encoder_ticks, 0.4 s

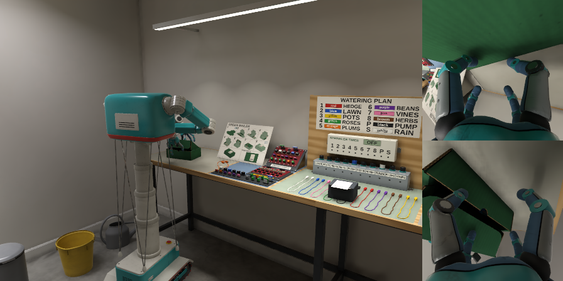R joints 53 27 -86 123 19 -88 11, 341 -38 945, 52 18 -84, -13 98 13, 106, tips 0 -60 123, 59 0 123, 0 60 123, -57 0 124. L joints 62 5 -45 44 -107 69 136, 542 -43 954, -2 -51 -86, -20 85 -50, 68, tips 0 41 123, 41 0 123, 0 -41 123, -41 0 123. Torso joints 586. Base. Camera -1539 -1338 1454, 87 46 -20, 46 -89 -2
2655,2358,1073,3448,2267,1045,2178,106,0,-60,123,59,0,123,0,60,123,-57,0,124,2754,2108,1533,2548,832,2838,3596,68,0,41,123,41,0,123,0,-41,123,-41,0,123,586,0,0,2048

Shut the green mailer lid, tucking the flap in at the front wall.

2654,2360,1072,3440,2261,1057,2175,106,0,-60,123,60,0,123,0,60,124,-65,0,123,2753,2108,1534,2548,833,2838,3597,68,0,41,123,41,0,123,0,-41,123,-41,0,124,585,0,0,2048
